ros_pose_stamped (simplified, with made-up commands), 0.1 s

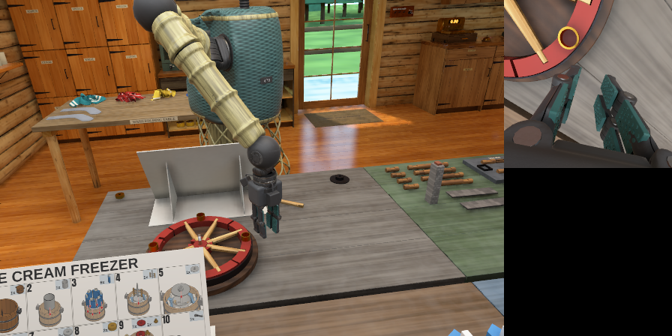R 764 -390 106, -1 0 -100, 1 100 0, 30. Base. Camera 1483 -850 696, -78 46 -43, 53 85 -5
pose: {position: {x: 0.7639, y: -0.3902, z: 0.1056}, orientation: {x: -0.004, y: -1.000, z: 0.000, w: 0.003}}
gripper: {position: 0.0302}
base: {forward: 0.0000, left: 0.0000, turn_left: 0.000}

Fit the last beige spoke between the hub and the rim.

pose: {position: {x: 0.7802, y: -0.3480, z: 0.1059}, orientation: {x: -0.178, y: -0.984, z: -0.001, w: 0.001}}
